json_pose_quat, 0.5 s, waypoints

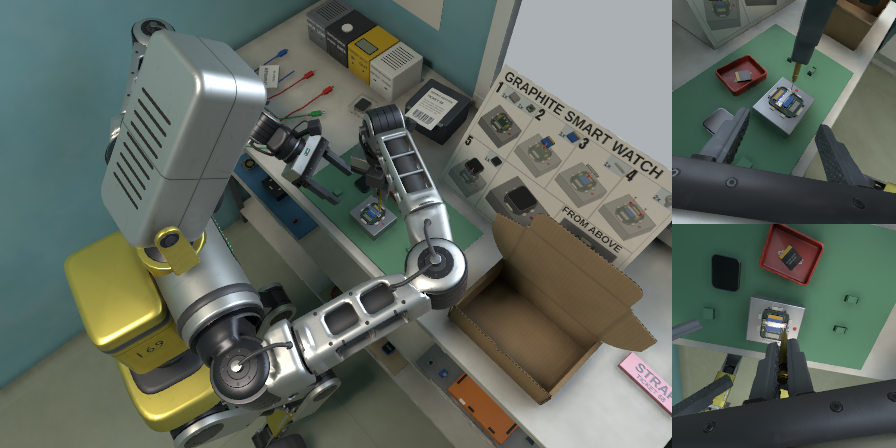R 437 19 129, 0 0 -100, 56 -83 0, 8. L 386 96 104, 47 -63 -61, -80 -60 0, 70. Base. Camera 90 -458 1017, 22 45 -86, 85 -52 -5
{"right": {"position": [0.437, 0.019, 0.129], "rotation": [0.000, 0.956, 0.293, -0.001], "gripper": 0.008}, "left": {"position": [0.386, 0.096, 0.104], "rotation": [0.197, 0.802, -0.403, 0.393], "gripper": 0.070}, "base": [0.000, 0.000, 0.000]}

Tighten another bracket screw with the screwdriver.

{"right": {"position": [0.432, 0.051, 0.129], "rotation": [0.000, 0.884, 0.468, -0.001], "gripper": 0.000}}
